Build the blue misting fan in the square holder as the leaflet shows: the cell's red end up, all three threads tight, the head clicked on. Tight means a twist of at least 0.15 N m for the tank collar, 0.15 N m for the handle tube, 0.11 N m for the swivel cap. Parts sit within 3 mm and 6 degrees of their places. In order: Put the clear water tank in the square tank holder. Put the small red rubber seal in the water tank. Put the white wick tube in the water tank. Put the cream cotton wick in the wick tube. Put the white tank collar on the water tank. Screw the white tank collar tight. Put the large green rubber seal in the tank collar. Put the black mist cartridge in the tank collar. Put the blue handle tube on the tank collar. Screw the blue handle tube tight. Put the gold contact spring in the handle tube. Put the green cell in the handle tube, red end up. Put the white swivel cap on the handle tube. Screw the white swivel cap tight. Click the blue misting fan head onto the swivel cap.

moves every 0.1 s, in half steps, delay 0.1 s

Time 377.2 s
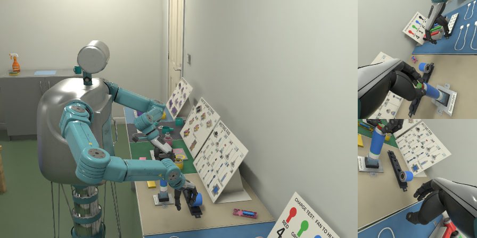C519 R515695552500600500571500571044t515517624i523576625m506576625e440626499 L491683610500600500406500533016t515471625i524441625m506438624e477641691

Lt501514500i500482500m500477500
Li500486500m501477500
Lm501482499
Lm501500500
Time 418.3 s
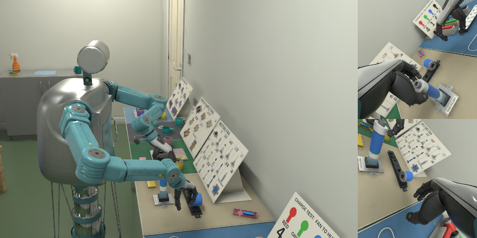C519 R515695553500600500571500571044t515517624i523576625m506576625e440626499 L491683610500600499401500511040t515481624i524425626m506426625e479633686

Lt500496500i500506500m501505500
L500502500500502500500t500490500
L500502500500506500500i500506500m500505500
L500500500500514500500t500496500i500506500m500505500
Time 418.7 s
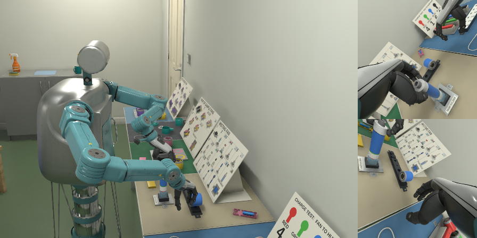C519 R515695552500600500571500571044t515517624i523576625m506576625e440626499 L491683610500600499401500512030t515476624i524430626m507430625e479633686

L500500500500532500500t500501500i500502500m500501500
L500500500500552500500t501485496i499509498m500508497e503480545
L500502500500574500500t503467488i498515495m499514494
L500502500500592500500t505457480i497521492m499519491
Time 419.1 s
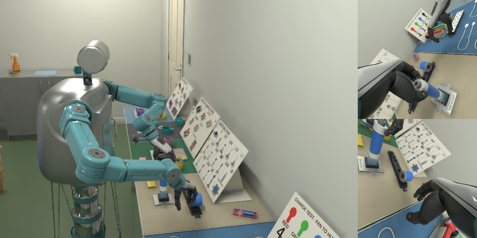C519 R515695552500600500571500571044t515517624i523576625m506576625e440626499 L491683610500600500408500539027t516474624i524432626m507432625e480630694

L500500500500602500500i497521492e496464566
L500500500501602502500t504459480i496523492m499521491
L500500500499592503500t504460481m499520491e501450522
L500500500498582501500t503463484i497521493m500519493
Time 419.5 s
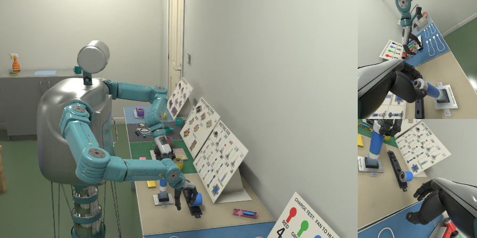C519 R515695553500600500571500571044t515517624i523576625m506576625e440626499 L491683610500600501456499590024t516472624i524432625m505433625e480621704

L503500501498576501500t502468487i498519494m501516494
L502500499498574501500t502471489i498517495m500514495
L501500497498574501500t502474490i497515495m499513495
L499502498500580500500t501478492i498513496m499511496
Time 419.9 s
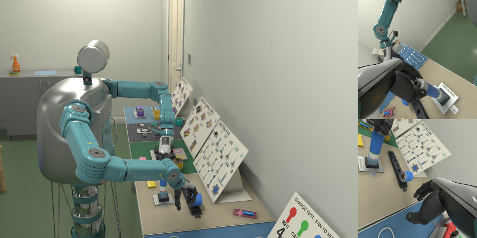C519 R515695553500600500571500571044t515517624i523576625m506576625e440626499 L491683610500600500509500600025t516472624i524432626m506432625e480622701

L497502499500592500500t501479493
L498500501500600500500i498512497
L498500501500604500500t502475492i498514496m500512496
L499502498502604499500t502473490m500513495
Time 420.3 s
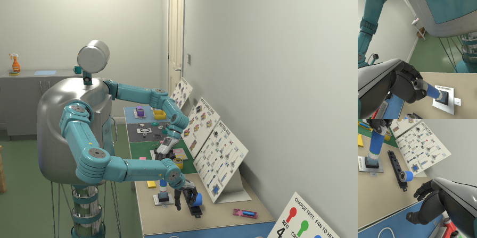C519 R515695552500600500571500571044t515517624i523576625m506576625e440626499 L491683610500600500569500573025t515473624i524433625m506433625e480628686

L499502498502604499500t502470489i497516495m500514495
L498500501502586499500t502469488i497517494m500515494
L498500501502546499500t503468487
Lt503467487i497518494
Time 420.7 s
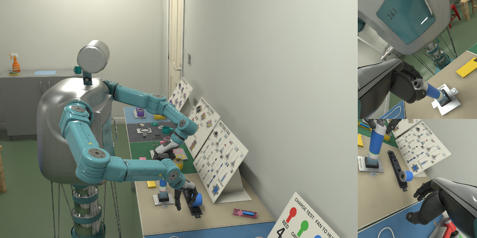C519 R515695552500600500571500571044t515517624i523576625m506576625e441626499 L491683610499600499599501516025t515473624i524433625m506433625e478627668

L501500502501502497500m499516493
hold
Lt503469488i498517495m499515494
Lt503470489i498516495
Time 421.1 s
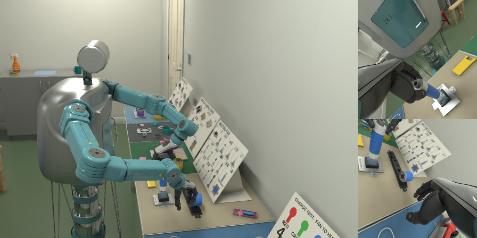C519 R515695552500600500571500571044t515517624i523576625m506576625e440626499 L491683610500600500599500514025t514473624i523433625m506433625e478627668

Lt502479494i499511497m500510497
Lt501494499i499503499m500503499
L500500500500498500500t500501500i499499500m500499500
L500500500500494500500t500501500i499498500m500499500
L500500500500484500500t500501500i500498500m500498500e506498517
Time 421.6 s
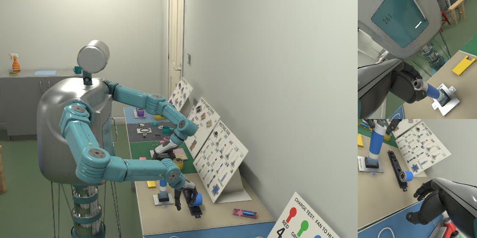C519 R515695552500600500571500571044t515517624i523576625m506576625e440626499 L491683610500600500599500515028t514475624i523432625m505432625e478627668

L500500500500466500500t500501500i500498500m500498500
L500500500500446500500t500506500i500494500m500494500
L501500502500424500500t501507500m501494500e510504583
L501500502500406500500t501505500i500497500m501497500
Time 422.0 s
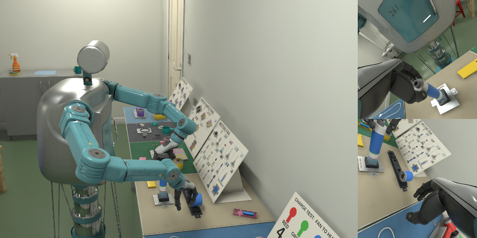C519 R515695552500600500571500571044t515517624i523576625m506576625e440626499 L491683610501600501590499543036t514478624i523427626m505428625e480628680

L501500502498398501500t501501500
L500500500498398501500e497486592
L500500500498406501500
L500498500498414501500
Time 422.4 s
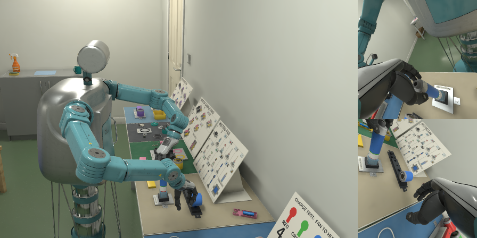C519 R515695553500600500571500571044t515517624i523576625m506576625e440626499 L491683610500600501539499592040t515481624i523426626m506426625e480625698

L499498498498418501500
L499500498498422501500e496492529
L498500501498422501500e494522516
L501502502500416500500
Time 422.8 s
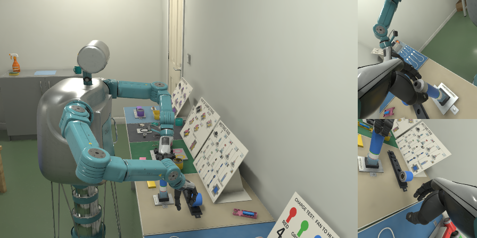C519 R515695552500600500571500571044t515517624i523576625m506576625e440626499 L491684610499600501482499598040t515481624i523426626m506426625e479623704

L502498499500410500500
L503498496499402498500
L501500497499398498500
L502500499499396498500
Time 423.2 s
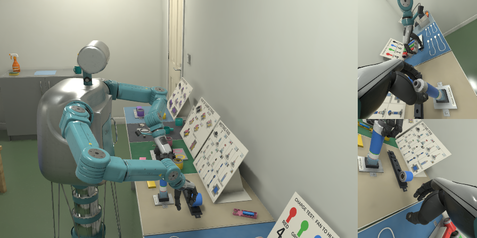C519 R515695552500600500571500571044t515517624i523576625m506576625e440626499 L491683610499600500425499566040t515481624i523426626m506426625e479630698

L502500499500396500500e500528414
L500500500502424499500
hold
L499502503502492499500
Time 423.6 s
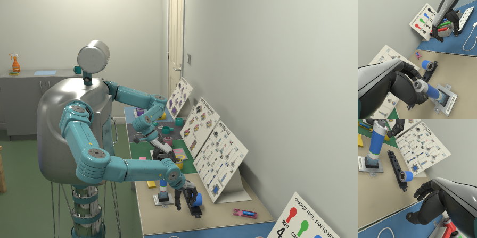C519 R515695552500600500571500571044t515517624i523576625m506576625e440626499 L491683610500600499401500512040t515481624i523426626m506426625e479635686

hold
hold
Lt500496500i500504500m500504500
L502500499500502500500t500490500i500510500m500510500
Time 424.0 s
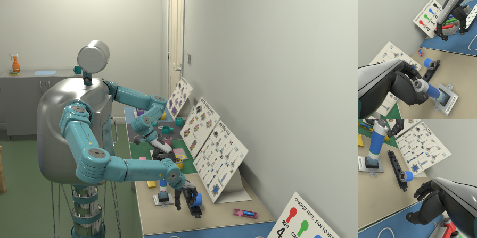C519 R515695553500600500571500571044t515517624i523576625m506576625e440626499 L491683610500600499401500511040t515481624i523426626m506426625e479635686

L502500499500508500500t500495499i500503499m500502499
L500500500500516500500t501481496i499509498m500508497
L498500501500532500500t503467488i498515495m499514494
L500500500500550500500t505459482i498522493m499521492
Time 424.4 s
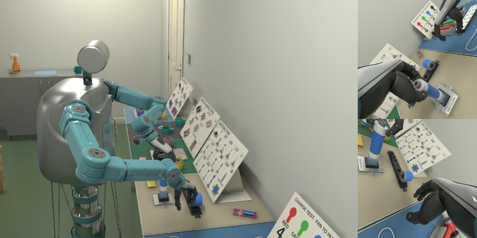C519 R515695552500600500571500571044t515517624i523576625m506576625e440626499 L491683610500600499402500519027t516473624i523431625m506431624e479634689

L501500502501578502500m499520492e501474564
L500500500501600502500t504461481i497523492m500521491
L500500500500606500500
L498502501498602501500t503461482m500520492e501450539
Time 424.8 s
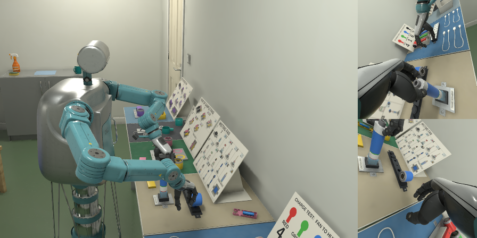C519 R515695553500600500571500571044t515517624i523576625m506576625e440626499 L491683610500600501430499571025t516472624i524432625m506433624e479628702

L498502501499594503500t503462483i497521493m499519492
L501502502499584503500t503464484i498520494m499518493
L502500499498576501500t502465485i498519494
L502500499497552499500t502467486m499517493
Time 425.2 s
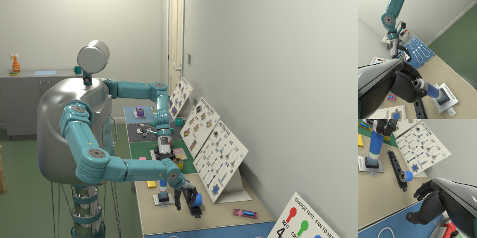C519 R515695552500600500571500571044t515517624i523576625m506576625e440626499 L491683610499600501487499599025t516472624i524432625m506432625e480621703

L499500498500524500500t502468487i497517495m499516494
Lt502470488m499515494
Li497516495
Lt501471489
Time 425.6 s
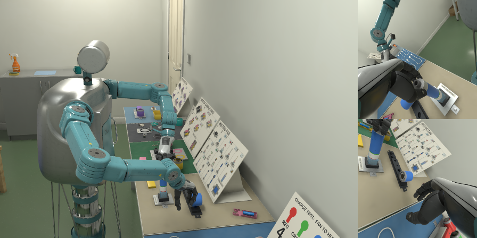C519 R515695552500600500571500571044t515517624i523576625m506576625e440626499 L491683610500600500504500600025t516472624i524432625m506432625e480622702

hold
L500500500500506500500
L500502500500516500500
L500502500500524500500
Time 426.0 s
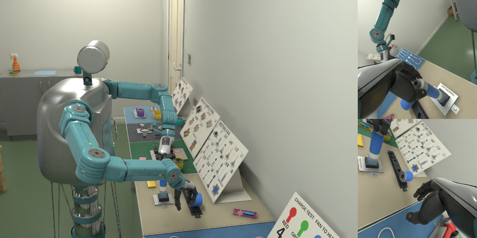C519 R515695552500600500571500571044t515517624i523576625m506576625e440626499 L491683610500600500509500600025t516472624i524432625m506432625e480622702

L500502500498528501500
L500502500500528500500
L500502500500528500500
L500502500500528500500e502504481
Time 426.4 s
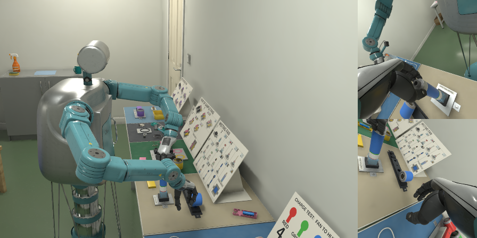C519 R515695552500600500571500571044t515517624i523576625m506576625e440626499 L491683610500600500529500596025t516472624i524432625m506432625e480626699

L500500500500528500500
L500500500500528500500t501470488i498517495
L499502498500526500500
L499502498500526500500
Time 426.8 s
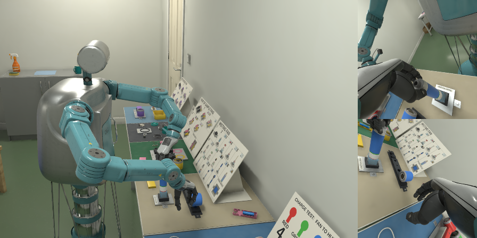C519 R515695552500600500571500571044t515517624i523576625m506576625e440626499 L491683610500600500547500588025t516472624i524432625m506432625e480627695

L500500500500528500500
L500502500500528500500
L500502500502528499500
L500500500502528499500
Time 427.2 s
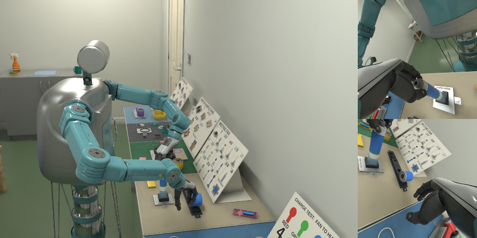C519 R515695552500600500571500571044t515517624i523576625m506576625e440626499 L491684610500600500562500578025t516472624i524432625m506433625e480628692

L500500500500528500500
L500502500500524500500
L500502500500516500500
L498500501500512500500
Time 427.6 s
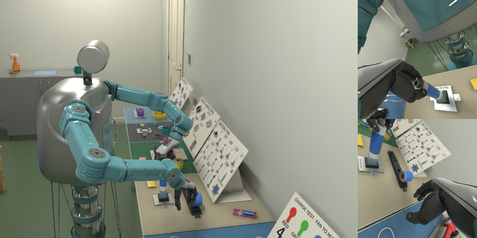C519 R515695552500600500571500571044t515517624i523576625m506576625e440626499 L491683610500600500576500566025t517473624i524432625m505433625e480628686

L498500501500510500500
L499502498500510500500t498470488m500514495
L499502498500510500500
L500500500500510500500
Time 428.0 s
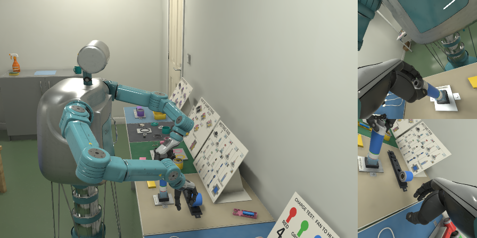C519 R515695552500600500571500571044t515517624i523576625m506576625e440626499 L491683610500600500580500560025t518473624i524432625m505433625e480628683

L501500502500510500500
L500502500500510500500t497471489m501513495
L500502500500510500500
L500502500500510500500t496471489i498516495
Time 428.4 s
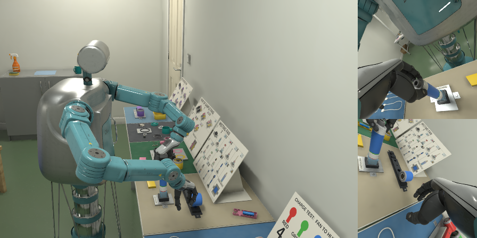C519 R515695552500600500571500571044t515517624i523576625m506576625e440626499 L491683610500600500583500555025t518473624i524432625m506433625e480628681

L500502500502510499500e501492488
L498500501502510499500t496472489m500512495
L498502501500510500500
L500500500500498500500
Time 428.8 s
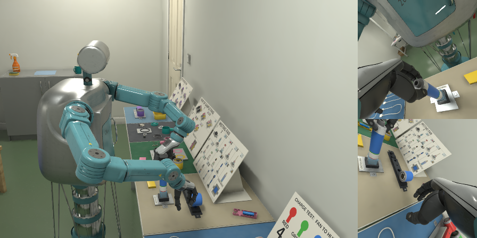C519 R515695552500600500571500571044t515517624i523576625m506576625e440626499 L491683610500600500587500550025t518473624i524432625m507433625e480628680

L500500500500494500500
hold
hold
Lt495472489
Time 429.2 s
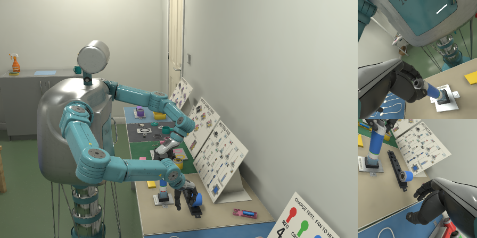C519 R515695552500600500571500571044t515517624i523576625m506576625e440626499 L491683610500600500585500553025t517473624i524432625m507433625e480628681

Lt495470488i498517495m499513495
hold
Rt500499500i500502500m500502500 Lt497473490i498515495m500512495
Rt500493500i500507500m500507500 Lt498489497i499506498m500505498
Rt500488500i500513500m500513500 Lt500501500i500499500m501500500
Rt500488500i500512500m500512500 L500500500t500501500i500499500m500499500
Lt500501500i500498500m500498500
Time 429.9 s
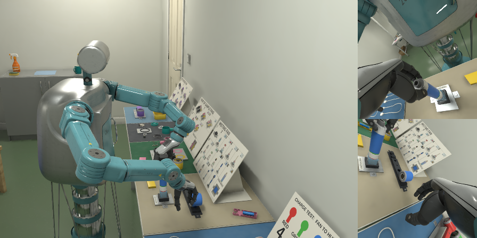C519 R515695552500600500571500571061t515509624i524585626m506585625e440626499 L491683610500600500585500553028t518475624i524431625m506432625e480628681

Lt499501500i500498500m500497500
Lt499504500i500496500m500495500
Lt498508500i500494500m500492500
Lt498506500i500496500m500495500
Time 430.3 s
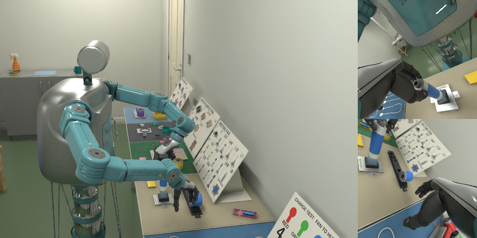C519 R515695552500600500571500571071t515504624i524590625m506590625e440626499 L491683610500600500585500552034t517477624i524428625m506428625e480628680

Lm500498500
hold
hold
hold
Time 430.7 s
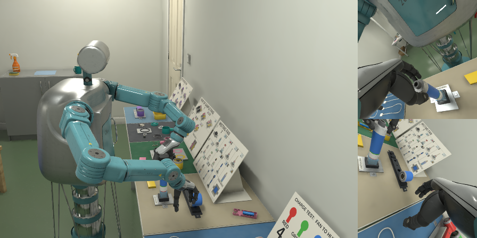C519 R515695552500600500571500571072t515504624i524590625m506590625e440626499 L491683610500600500585500552042t516482624i524425625m506425625e480628680

L500490500
L500478500
L501460502500496500500
L501448506500490500500
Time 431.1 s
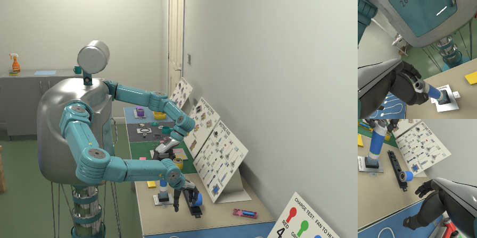C519 R515695552500600500571500571072t515504624i524590625m506590625e440626499 L491680610500600500585500552042t516482624i524425625m506425625e481626681

R501492502500504500500 L498452529500478500500
R502480508500508500500 L495468560500464500500
R508474532500516500500 L492486587500450500500e487488632
R517476560500526500500 L490498602498442501500e470490649
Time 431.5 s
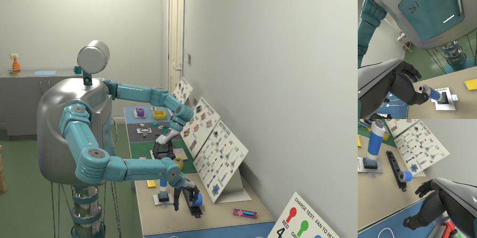C519 R515693554500600500574500568072t515504624i524590625m506590625e441625500 L490672618501600500573499568042t516482624i524425625m506425625e480622700

R526488583500534500500 L491508608498438501500e454494647
R530500597500538500500 L489514609499438503500e439498639
R530508603500540500500 L489514609501440502500e427494627
R530512603499540498500 L487514610501440502500e415492617
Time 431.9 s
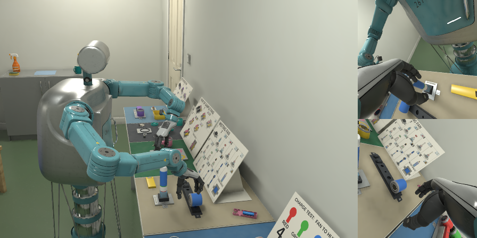C519 R521691571499600500588501548072t515504624i524590625m506590625e454629508 L488673641500600500536500593042t516482624i524425625m506425625e468621730

R528518593499538498500 L489514609500438500500
R525526581501534497500 L489514609500438500500
R516530554502526499500 L488516607501440502500
R508528527500516500500 L490518606501440502500
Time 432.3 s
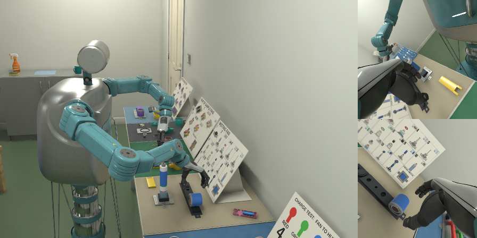C519 R526695590500600500597500524072t515504624i524590625m506590625e464637523 L486676664500600500492500600042t516482624i524425625m506425625e447619750

R502520508500508500500 L490528602500438500500
L492544596500438500500
L493562576500442500500
L496570553500448500500
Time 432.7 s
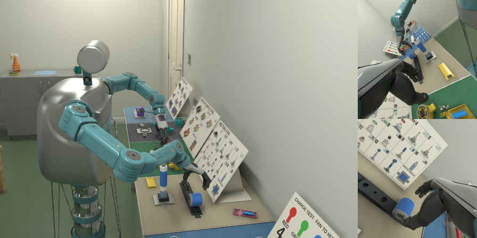C519 R527699592500600500598500519072t515504624i524590625m506590625e465639525 L484684684500600500449500586042t516482624i524425625m506425625e427619759

L497560528500462500500
L498542510500476500500
L498522501502488499500
L500508500
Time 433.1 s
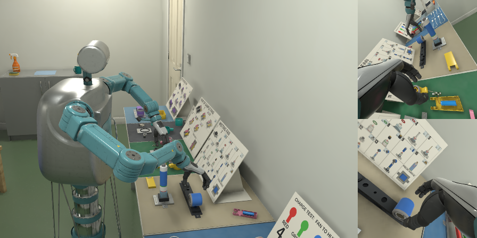C519 R527699592500600500598500519072t515504624i524590625m506590625e465639525 L484695690500600499430500571042t516482624i524425625m506425625e424621760

hold
L500500500500500500500
hold
R501506502
R504516503
